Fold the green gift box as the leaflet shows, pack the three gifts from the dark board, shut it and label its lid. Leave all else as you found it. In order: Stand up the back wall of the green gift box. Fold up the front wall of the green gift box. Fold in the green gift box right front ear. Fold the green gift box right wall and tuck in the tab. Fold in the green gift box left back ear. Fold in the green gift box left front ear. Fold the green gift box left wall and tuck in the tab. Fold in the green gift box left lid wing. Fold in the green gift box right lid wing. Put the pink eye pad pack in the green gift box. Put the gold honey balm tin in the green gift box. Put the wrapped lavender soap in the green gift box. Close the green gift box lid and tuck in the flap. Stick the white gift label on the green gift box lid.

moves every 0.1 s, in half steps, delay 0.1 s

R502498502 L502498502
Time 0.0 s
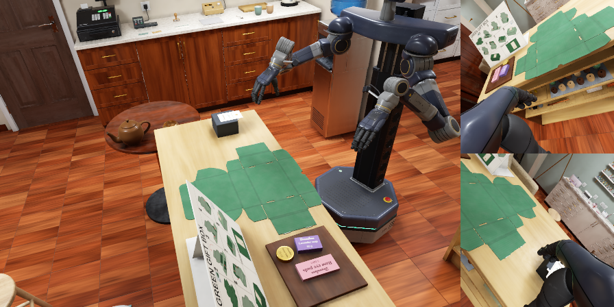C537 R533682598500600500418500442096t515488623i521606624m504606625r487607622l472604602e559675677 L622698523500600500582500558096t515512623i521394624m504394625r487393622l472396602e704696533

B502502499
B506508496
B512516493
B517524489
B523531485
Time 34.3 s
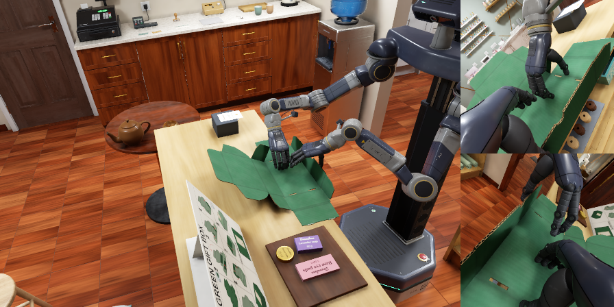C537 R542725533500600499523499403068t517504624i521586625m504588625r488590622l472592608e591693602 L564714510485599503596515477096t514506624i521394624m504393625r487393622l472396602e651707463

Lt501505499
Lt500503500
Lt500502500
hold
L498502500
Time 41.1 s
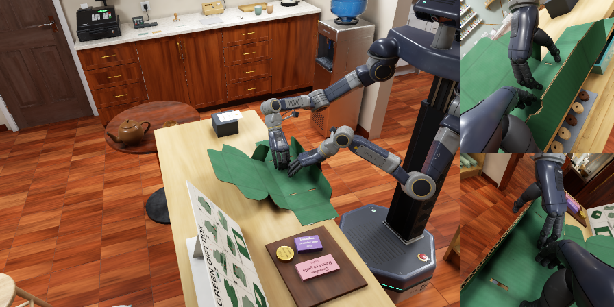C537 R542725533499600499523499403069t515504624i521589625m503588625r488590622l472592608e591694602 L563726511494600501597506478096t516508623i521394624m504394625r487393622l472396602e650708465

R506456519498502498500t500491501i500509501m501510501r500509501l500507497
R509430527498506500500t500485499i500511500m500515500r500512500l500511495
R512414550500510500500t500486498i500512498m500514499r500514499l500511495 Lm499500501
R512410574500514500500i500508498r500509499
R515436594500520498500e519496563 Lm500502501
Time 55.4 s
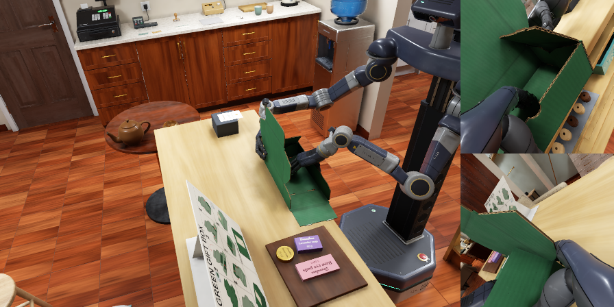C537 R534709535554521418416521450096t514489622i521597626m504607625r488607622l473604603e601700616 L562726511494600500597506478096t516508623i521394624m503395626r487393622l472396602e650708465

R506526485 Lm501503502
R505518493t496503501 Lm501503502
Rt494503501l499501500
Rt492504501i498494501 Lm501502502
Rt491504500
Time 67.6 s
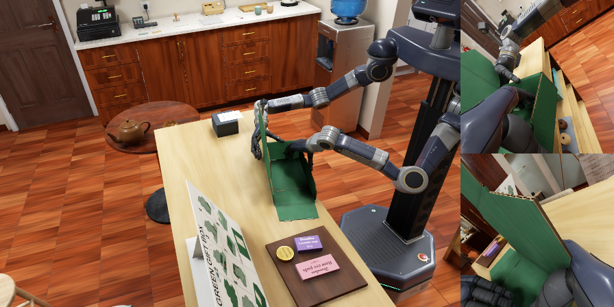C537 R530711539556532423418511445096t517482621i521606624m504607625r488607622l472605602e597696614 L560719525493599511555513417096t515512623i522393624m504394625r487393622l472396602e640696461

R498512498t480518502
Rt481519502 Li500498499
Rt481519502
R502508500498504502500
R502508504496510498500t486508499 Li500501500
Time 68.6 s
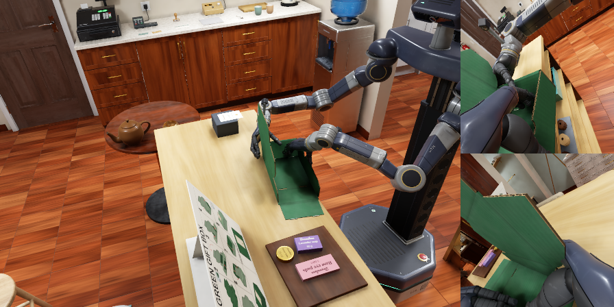C537 R529711540547526415412515456093t509498625i521606624m504607625r488607622l472605602e603701617 L559720529494600508557510418096t515513623i521394624m504394625r487393622l472396602e637695464

Rt494497498 L495514522493492495500
R502506498498500500500t496495498 L496508516494492497500
Rt497495497 L499506512496494498500
Rt498497498 L501504512498496498500i500498499
Rt499498499 L501504512498496498500
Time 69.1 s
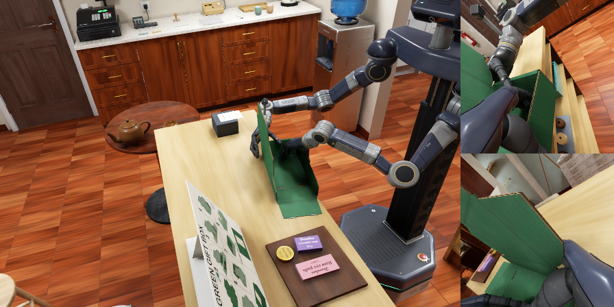C537 R528711541545524414411516457096t507493623i521606624m504607625r488607622l472605602e604702617 L558723533497600504562505422096t515513623i521397625m504394625r487393622l472396602e635694467

Rt501499500 L499504512496496498500i501499499e489490505
Rt504499500e498496504 L501504512496496498500t500499500i501501500e489488505
R502504498500500504500 L501502508i501502501
R502506498501500508500t503499501 Lt500498501i501503502
R504506498501498508500t503498501 Lt500497501i501503502
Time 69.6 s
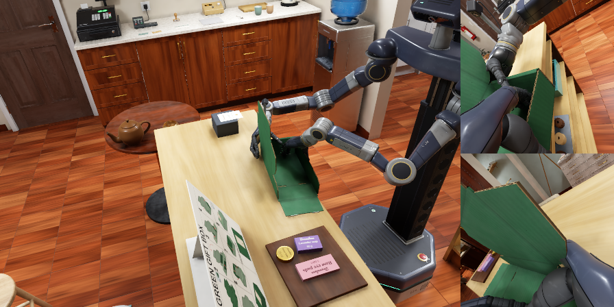C537 R528712541545525414411514457096t511490622i521606624m504607625r488607622l472605602e604702618 L558724536499600501565502424096t515513622i520399625m504394625r487393622l472396602e633693468

R504506498501498508500t505497501 Li501502500
Rt499498500 Li501499499
Rt497499499 Li501496498
Rt494500499 L504504498t499501500i501498500
Rt493499499 L504508496
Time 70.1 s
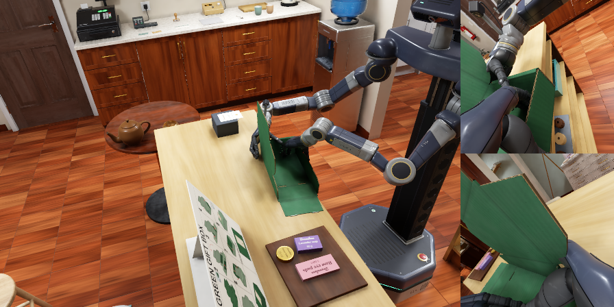C537 R528713541545527415411511456096t520488623i521606624m504607625r488607622l472605602e604702617 L558724536499600501565502424096t516510623i521403626m504394625r487393622l472396602e633693468

Rt492498499 L502514496500498500500t499501500i500501501
Rt492497499 L502520496i500499500
Rt492497498 L502518496500498500500i500497499
Rt491497498 L503522494m500500501
Li500496498
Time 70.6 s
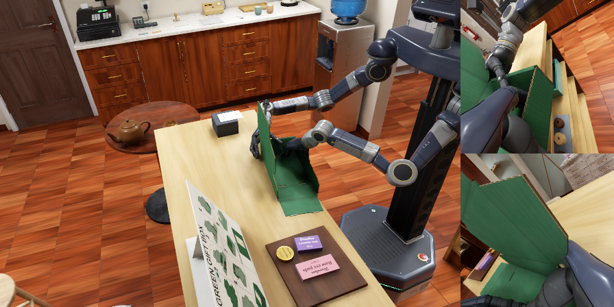C537 R528713541545527415411511456096t516488623i521606624m504607625r488607622l472605602e604702617 L558726535497600503566504425096t515512623i521401626m505393624r487393622l472396602e635695468

L502520496
Lm499501502
Rt495499498
Rt496499498 Li499499500m498501502
R504502500500500498500t499499499 L504512498i499500500m498501502
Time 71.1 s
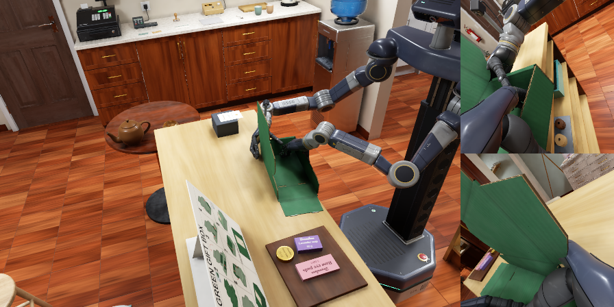C537 R528713541545527415411511457096t515487622i521606624m504607625r488607622l472605602e604702617 L558726535495600504566506425096t515512623i521400625m505393624r487393622l472396602e636696467

R504502504497502494500t499499499 L508502497i499501501
R501502506497504490500t503498500 L509490495495504493500i500502501m498502502
R501498508497504490500t498499499 L509480493496506496500i501502501
R503496506497504494500t501499500 L509470489502510502500i501503501
Rt499501501 L510466481507516507500m501500499
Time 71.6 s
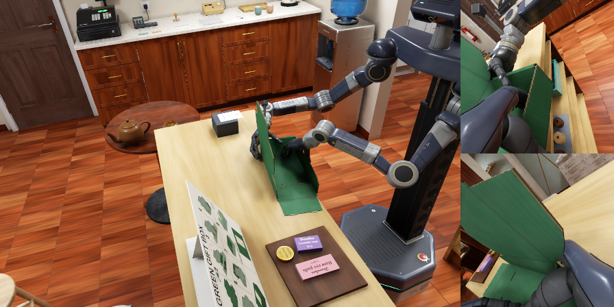C537 R528714542545522413411517458096t516487622i521606624m504607625r488607622l472605602e605702618 L559724534498600502565503424096t515512623i520403626m503394627r487393622l472396602e635695467

Rt502501502 L511468477513520508500i501499500
Rt500501501 L511474475515520508500t501500500i501497499
L508478479513516510500i501496499
Rt497501500 L506482487509510507500t500501500i500495499
L505488493506504503500i500493499
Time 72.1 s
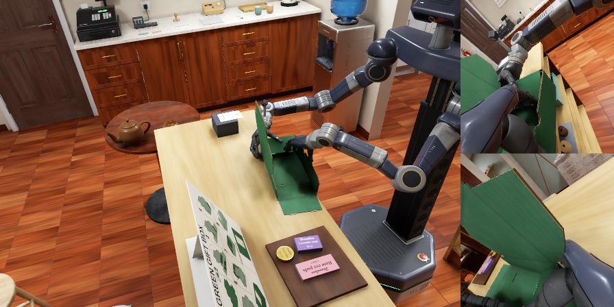C537 R528713543544520413411517459096t518487623i521606624m504607625r488607622l472605602e605703618 L561716529490598515550518415096t516512623i521401626m504394626r487393622l472396602e640697462

Rt495501500 Li500494499
hold
Rt495501500 Li500498499
Rt495501500 Lt499499500
Rt495501500
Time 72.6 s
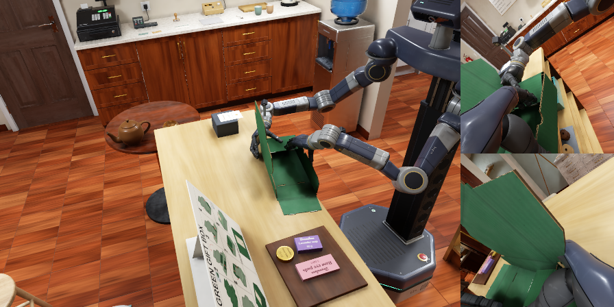C537 R528713543544520413411518459096t516487623i521606624m504607625r488607622l472605602e605702618 L561715528490598516549519415096t515513622i521395624m504394626r487393622l472396602e640697462

Rt495501500
Rt494501500 L504498498
hold
Rt494502500 Lt499498501
Rt495504500 L502500500
Rt495504500
Lt500500499
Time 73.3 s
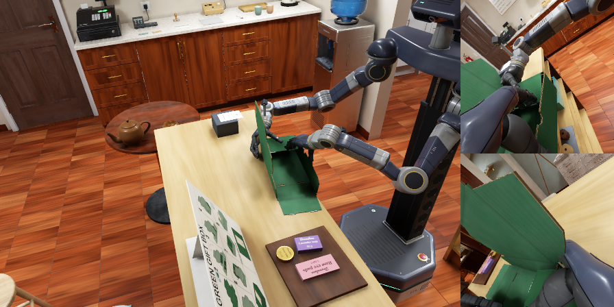C537 R528713543544520413411518459096t515489623i521606624m504607625r488607622l472605602e605702618 L562715529490598516549519415096t515511623i521395624m504394626r487393622l472396602e640697462

Rt495502500 Lt500501499
hold
Lt500502500
Rt495503500
Rt496503500
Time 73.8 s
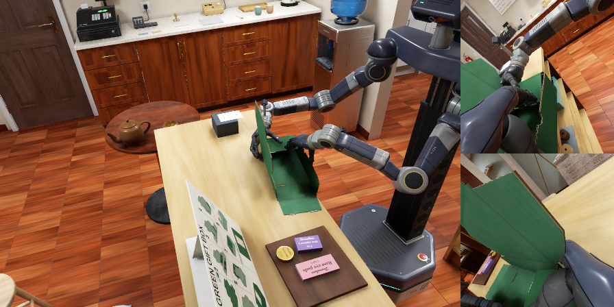C537 R528713543544520413411518459096t515490623i521606624m504607625r488607622l472605602e605703618 L562715529490598516549519415096t515513623i521395624m504394626r487393622l472396602e640697462

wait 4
Rt496501499
hold
Rt497500499
Rt495500500
Rt496499500
hold
hold
Rt496500499
hold
hold
hold
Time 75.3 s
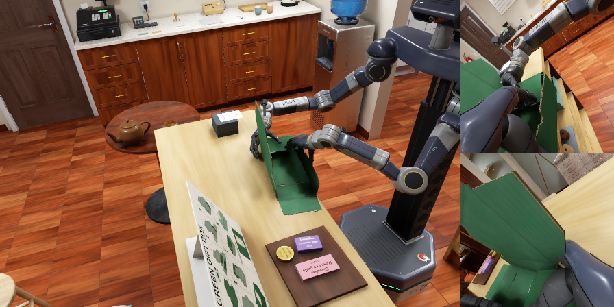C537 R528713543544520413411518459096t517493623i521606624m504607625r488607622l472605602e605702618 L562715529490598516549519415096t515513623i521394624m504394626r487393622l472396602e640697462

hold
L502488498504502502500
L502476498507502505500
L501478508509504505500
L500490520507504505500
L500502518502504502500t499499500
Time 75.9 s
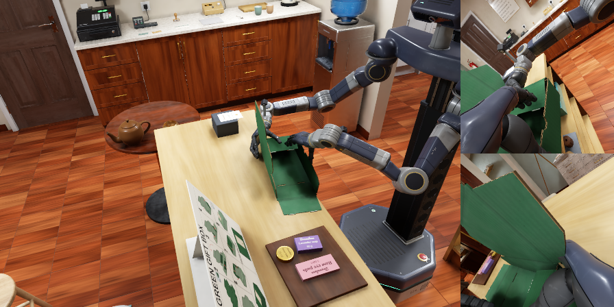C537 R528713543544521413411518459096t517493623i521606624m504607625r488607622l472605602e605702618 L561711530488597522547525415096t516513623i521394624m504394626r487393622l472396602e640697462

L503508508496502498500
L504512502494500497500
L502516500494500497500
L502512500496500498500
R504500500 Le496492496
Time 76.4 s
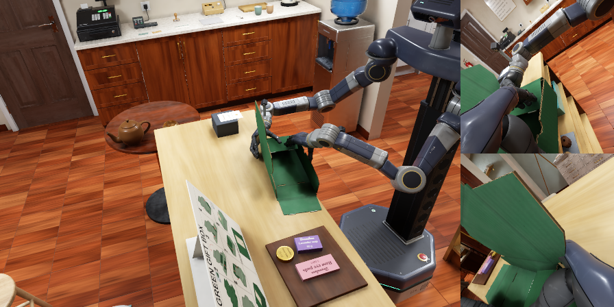C537 R528713543544521413411518459096t517493623i521606624m504607625r488607622l472605602e605702618 L561715532490598519546521414096t515512623i521394624m504394625r487393622l472396602e639697463

R505490507498502500500
R506478517496504498500
R509476529498504498500
R508480537502502500500t500497501
R509488545508496503500t502496501
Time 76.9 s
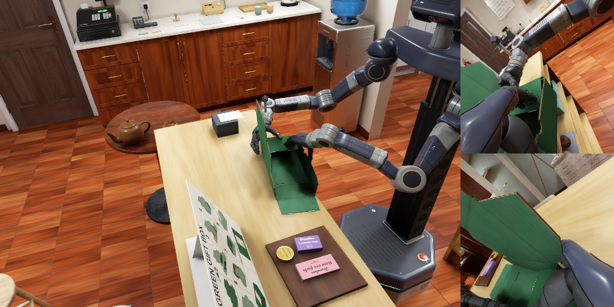C537 R529709549542519411410519461096t513492623i521606624m504607625r488607622l472605602e608703621 L561715532490598519546521414096t515512623i521394624m504394625r487393622l472396602e639696463

R508494549511492507500t502496501
R507508541511486513500
R507518529510482519500
R507522511506484521500
R506522497502490520500
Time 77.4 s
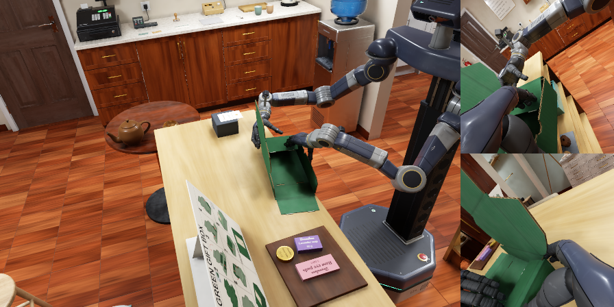C537 R531712558549533419413511452096t515488623i521606624m504607625r488607622l472605602e606699624 L561715532490598519546521414096t515512623i521394624m504394625r487393622l472396602e639696463

R507514493501496512500
hold
R504500498 Lm501500499
hold
hold
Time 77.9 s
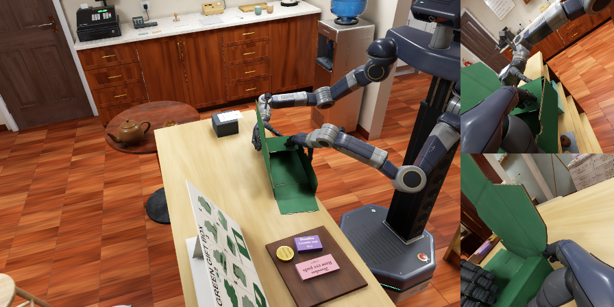C537 R531715558548536420413507450096t515488623i521606624m504607625r488607622l472605602e606700623 L561715532490598519546521414096t515512623i521394624m504394625r487393622l472396602e639696463

hold
R502496496 Lm500500501
hold
hold
hold
Lm499500500
hold
hold
hold
hold
Lm500499500
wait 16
R508498499500508502500e515508510
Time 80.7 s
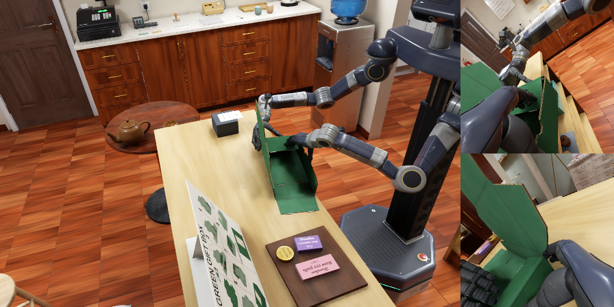C537 R531714557549536420413507450096t515488623i521606624m504607625r488607622l472605602e606700623 L561715532490598519546521414096t515512623i521394624m504394625r487393622l472396602e639696463

R512500499500514504500
R514500498500516502500
R515500496498512502500 L502500500498500500500
R511500491498506502500 L500506504494504497500
R506500487500502500500 L497514508491508495500
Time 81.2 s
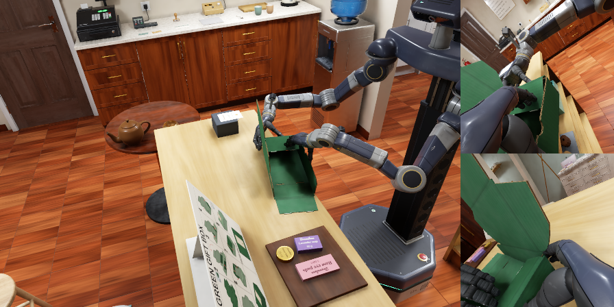C537 R533715557539536415408505460096t515488623i521607624m504607625r488607622l472605602e614706624 L561715532490598518546520414096t515512623i521394624m504393625r487393622l472396602e638695463

L494520513489506495500
L496524520491502495500m500501500
L497522524494500497500
L497522524496500498500
Rt501501500 L499518522
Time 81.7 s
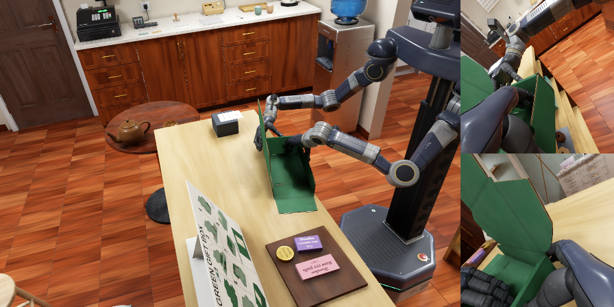C537 R533715555539536415408505461096t514487622i521606624m504607625r488607622l472605602e614706624 L560721537495599511544512411096t515512623i521395624m504394625r487393622l472396602e634693468

L500512520498500500500
R502498496t502502501 L500508514t500499500
R505500493 L503506510
R505500491t503504501 L503506510t500499500
R503500488t504504501 L503506510t499499500i502494499
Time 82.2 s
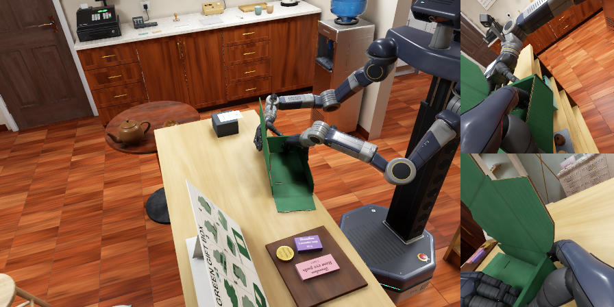C537 R533715555539536415408505460096t513485621i521606624m504607625r488607622l472605602e613705624 L559722540494599510545511411096t516512623i520401626m504394625r487393622l472396602e634693469

R504500486t504504501 L503506512498502498500t499497500m500499500
R506500487t505503501 L502508514t499496501i503492498m500498500
R506502487t506501501 L502508514496502498500i504488496m500496500
R506504487t506500501 L502510514i504485495
R506502487t507502502 L505510513496504498500t498498500i504487496m501494499
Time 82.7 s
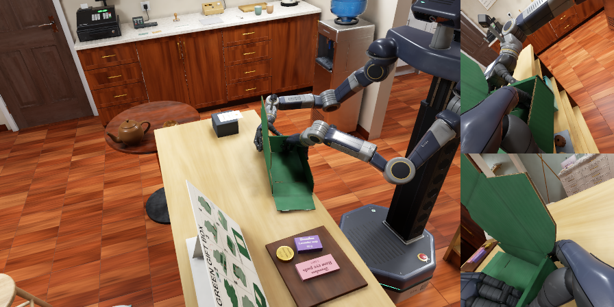C537 R533715554540536415409505459096t511479617i521606624m504607625r488607622l472605602e613705624 L559723541494599509546511412093t517510623i520405627m503397626r487393622l472396602e633693470

Rt508505504 L505512511t497498500m501494499
R505500491t509507505 L505510507m501494499
R505500493t510508505 L506510503i503488498m501493499
R505502493t511510504 L504510502498504496500t497499500i503489498m501493498
Rt511509504 L505510507i503491498m502493498
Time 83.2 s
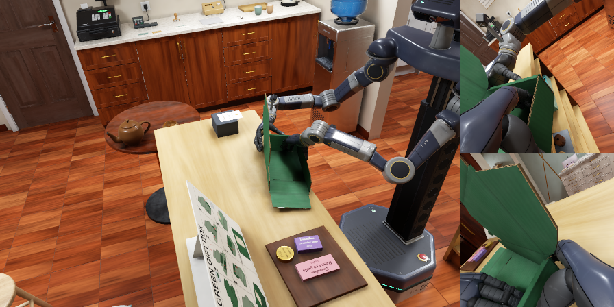C537 R534715555540536416409505459096t511477618i521606624m504607625r488607622l472605602e613705624 L559723541494599509545510412093t515508623i520404627m503395626r487393622l472396602e633693470

R503500490t511509504 Li503489497
Rt510509504 Li503490497
hold
Rt510509504 Lt500501500i503490497
Rt510510504 Lt501500500m502493499
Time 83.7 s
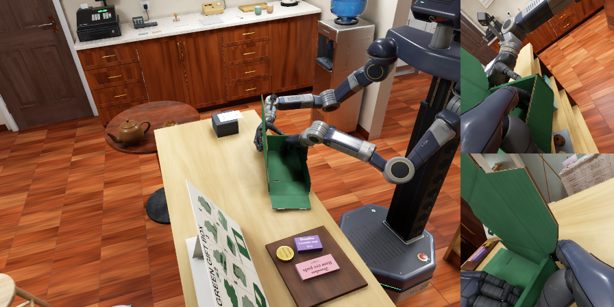C537 R534715555540536416409505459096t513480620i521606624m504607625r488607622l472605602e613705624 L559723541495599509546510412093t514507623i521404626m504394625r487393622l472396602e633693470

Rt511512504 Lt501500500
Rt511514505
Rt511515505 Li502492498
Rt511516505 L507508509i502492499
Rt511517505 Li502493499m502492499
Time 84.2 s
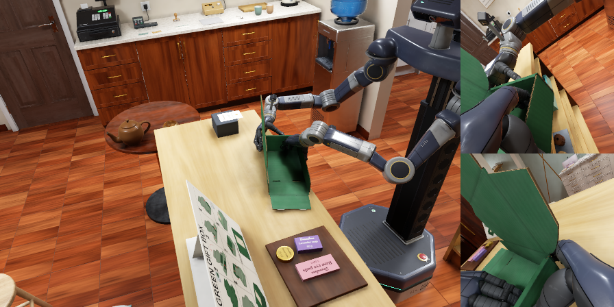C537 R533715555540536416409505458096t514480620i521606624m504607625r488607622l472605602e613705624 L559724541495599509546510412093t515508623i521404626m504394625r487393622l472396602e633693470

Rt511518505
Rt511519506 Lt500503500i502490497
Rt511520506 Lt500504500
Rt511521506 Lt500504500i502491498
Rt511523506 Li502491498
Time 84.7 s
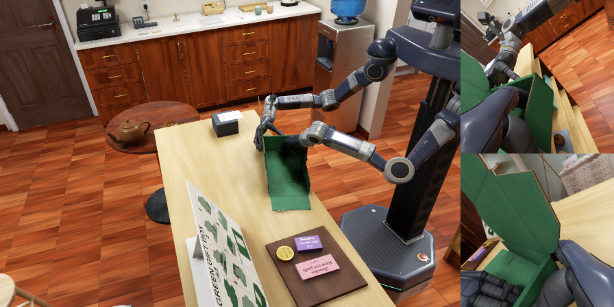C537 R533715556540536416409505458096t514483621i521606624m504607625r488607622l472605602e612705624 L558724541495599509546510412096t515511623i521404626m504394625r487393622l472396602e633693470

Rt512523506
Rt512524506 Li502488496
Li502487496
Rt512524506 L507504509
R504500482t512525506 L507502507i502489497
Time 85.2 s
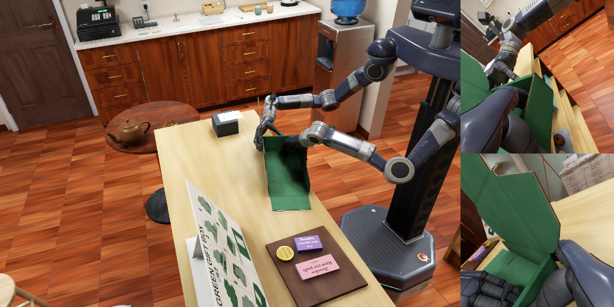C537 R533715556541536416409505458096t514484621i521606624m504607625r488607622l472605602e612705624 L559724541495599509546510412096t515512623i521403626m504394625r487393622l472396602e633693470

R505500478500504500500 L507500507
R503500474500500500500t511524505 L507498509
R503498472500498500500 L507494509m503493499
R501498470500496500500i500498501 L509492509498502500500
R502500466500496500500t510523505i500497501 L509490509500500500500m504493498
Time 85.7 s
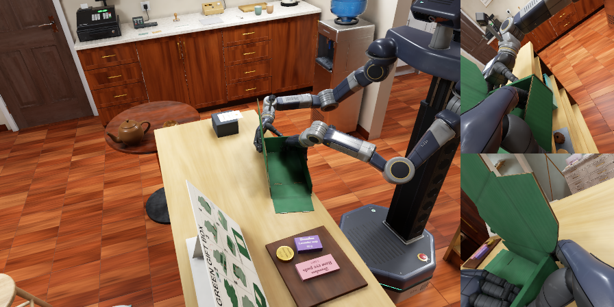C537 R533715553544536418411505454096t516487623i521608624m504607625r488607622l472605602e609703622 L558723540495600508547509412096t516513623i521401626m503393626r487393622l472396602e633693469

R502500466500496500500t509524505 L511492507500498498500i502492498m505493498
R504500466500496502500 L510492503500494498500i501492497
R504500468500496502500t506522504i500497501 L510494499500492500500t499499500i501493497
R503500470500496500500t505522504i499496501 L510496497500490500500i501494497m506493497
R503500472500496500500t504521504 L508496497500492500500
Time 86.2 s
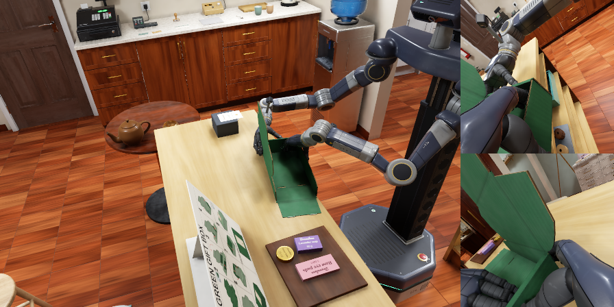C537 R533715548551536422415505447096t519489624i521607624m504607625r488607622l472605602e604701619 L559722537495600507555509417096t515512623i522399625m503394626r487393622l472396602e635695467

R501500474500496500500t503520504i499495502 L508496499500494500500t500501500i500495499
R501500478500498500500t502519503i500495502 L508496501500496500500i500497500
R502500482t502518503 L508496503500498500500i499500501
R504500486502502502500t501518503 Li499502501m505493498
Rt501517503i500496501 Li499503501
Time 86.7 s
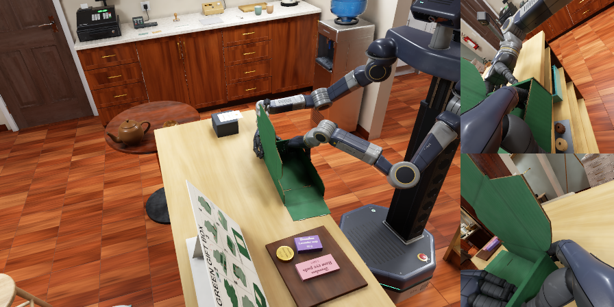C537 R532715544555535424418505443096t519490624i521606624m504607625r488607622l472605602e601699617 L560722535495600507562508422096t515513623i522398625m504394625r487393622l472396602e636696467

Rt500517503 L505496507502504502500i500499500m505492498
Rt500516503 Li500496499
Rt500516503 Li500495499
Rt499515503
Li500496499
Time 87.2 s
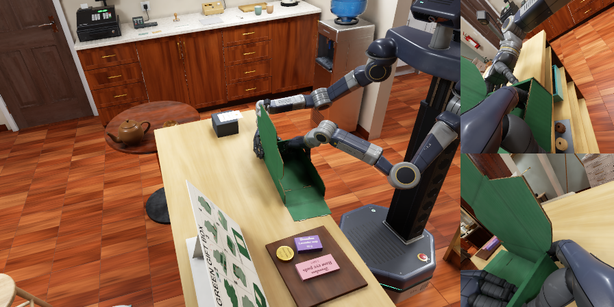C537 R532715544555536425418505442096t517491624i521605624m504607625r488607622l472605602e601699617 L560723535495600507562508422096t515513623i521397625m504394625r487393622l472396602e637696466

Rt499514503 Li501495498
Rt499514503 Lm504493498
Ri500496501 Li501495498
Ri500495501 Lm503493498
Rt499513502i500494501
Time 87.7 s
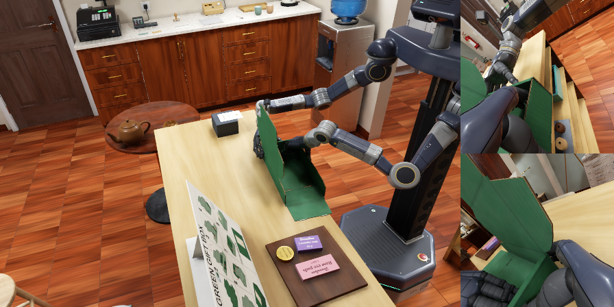C537 R532715544555536425418505443096t516490624i521604624m504607625r488607622l472605602e601699617 L560723535495600506562508422096t515513623i521396624m505393625r487393622l472396602e637696467

Ri501494502 Lm502493498
Ri501491503
Ri501490503
Rt499513503
Rt499511502
Rt499510502 Li502497499m502494498
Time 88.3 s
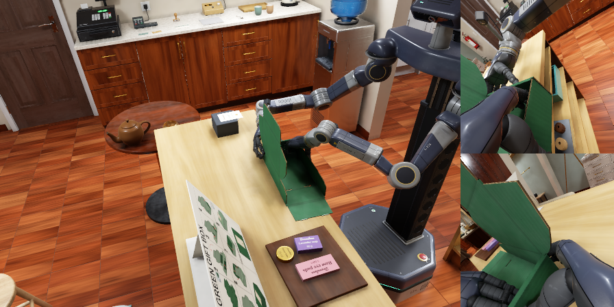C537 R532715544555536425418505443096t515489623i521600626m504607625r488607622l472605602e601699617 L560723535495600506562508422096t515513623i521396624m505393625r487393622l472396602e637696467

Rt499509501 Lt500499500i502498499m501494498
Rt499507501i500494501 Li501499500
Rt499506501 Li501501501
Rt500503500 Li501503501
Lt500501500i501501500
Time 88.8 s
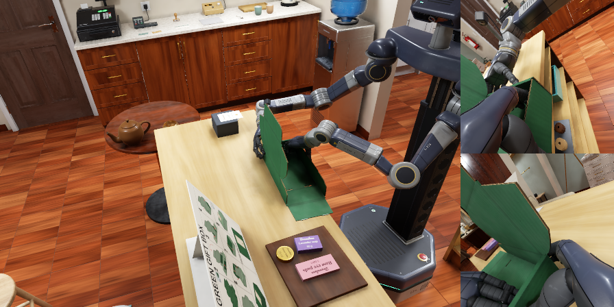C537 R532715544555536425418505443096t515489623i521600626m504607625r488607622l472605602e601699617 L560723536495600506562508422096t515511623i521397625m504394625r487393622l472396602e637696467

Li500498499
Ri499494501 Li500496499
Ri499493501 Li499497499
Rt500505501
Ri500492502 Li500497499
Ri500493502 Li500498500m501494499
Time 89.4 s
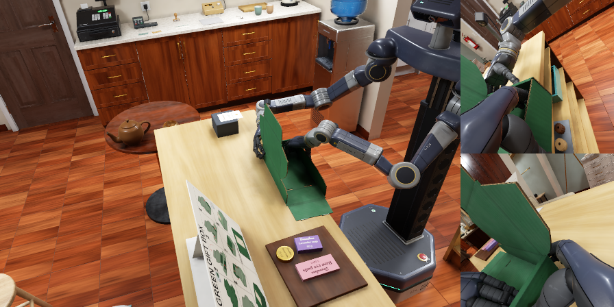C537 R532715544555536425418505443096t514487622i520599626m504607625r488607622l472605602e601699617 L560723536495600507561508422096t516513623i521396624m504393625r487393622l472396602e637696467

hold
Lt499499501i500497499
Rt501506501 Li500496498
hold
Ri500494501 Li501495498
Li501494498
Rt502505502i500494501 Lt499499500m502495498
Li501493497m502496498
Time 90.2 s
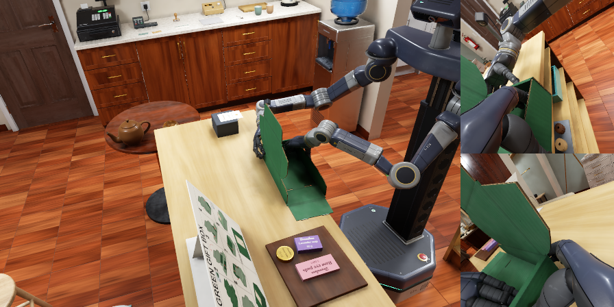C537 R532715544555536425418505443096t514488622i521599626m504607625r488607622l472605602e601699617 L560723536495600507561509422096t515512623i521396625m504393625r487393622l472396602e637696467

Rt502506502i500495501
Rt502507502 Lm501496499
Rt502506501 Li501493497
Lt500501500i501492497m500496499
hold
Rt502506501 Li501492497
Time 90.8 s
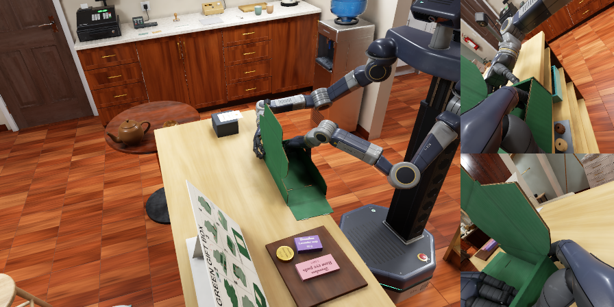C537 R532715544555536425418505443096t515487622i521599626m504607625r488607622l472605602e601699617 L560722536495600507561509421096t515512623i521396625m504393625r487393622l472396602e637696467

Ri500495501 Lt500499500i501492497
Rt502505502 Lm500497500
Lt500499500i502492497m500498500
Ri500494501
hold
Rt503506501 Lt500499500m500499500
Ri500495501 Li501491496
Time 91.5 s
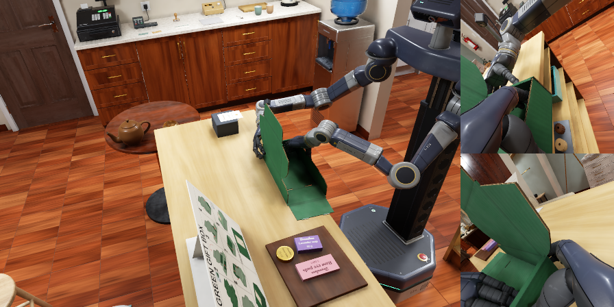C537 R532715544555536425418505443096t515486622i521597626m504607625r488607622l472605602e601699617 L560722536495600507561508421096t515512623i521395625m504392625r487393622l472396602e637696467

Ri500494501
Lm500500499
Rt502506501 Lt500501500
Rt502506502 Li502490495
Ri500493502 Lt500501500m501499500
Li502489495
Rt502507502
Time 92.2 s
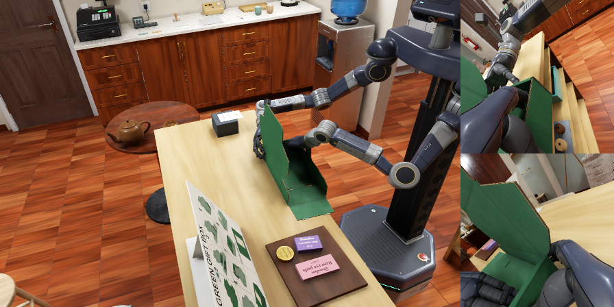C537 R532715544555536425418505443096t515486622i521597626m504607625r488607622l472605602e601699617 L560722536495600507561509421096t515512623i521396625m504393625r487393622l472396602e637696467

Rt502506501i499495500 Li502488495
Ri499496500
Ri499497500 Lm500500501
Ri500495501
Ri500495501 Lm499501500
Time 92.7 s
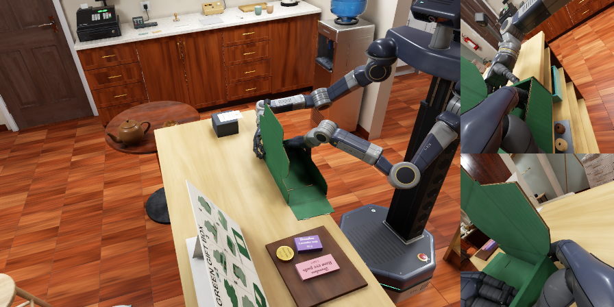C537 R532715544555536425418505443096t515487622i521598626m504607625r488607622l472605602e601699617 L560722536495600506561508421096t515512623i521395624m504393626r487393622l472396602e637696467

Li502489495
Ri500494501 Lt499499500
Ri499493502
Lt499498500
Lt500497500i502488494
Ri500494501 Lt500497500
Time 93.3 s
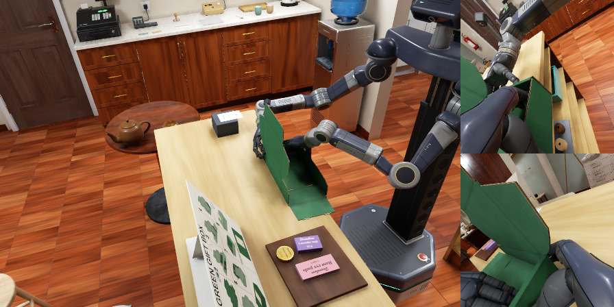C537 R532715544555536425418505443096t515487622i521598626m504607625r488607622l472605602e600699617 L560722536495600506561508421096t515510623i521395624m504394625r487393622l472396602e637696467

Ri500495501
Ri500496500 Lt500499500
Rt503504501i500497500
hold
Ri499496501
Ri499494502 Li503487494
hold
